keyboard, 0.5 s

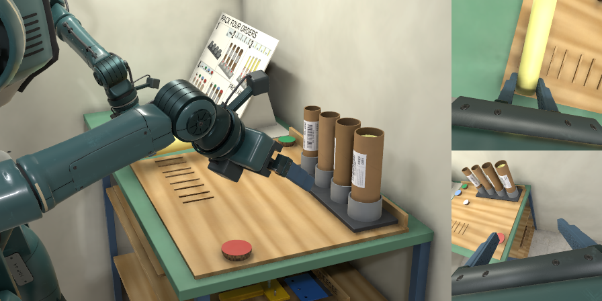R 58 394 868, 55 64 54, 70 -1 -71, 110. L -202 599 1462, 33 94 10, 39 -4 -92, 35. Base. Camera 656, -1 38 92, 100 3 0

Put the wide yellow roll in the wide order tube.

L> d78 r90 s38 k18 q33 l17 x4
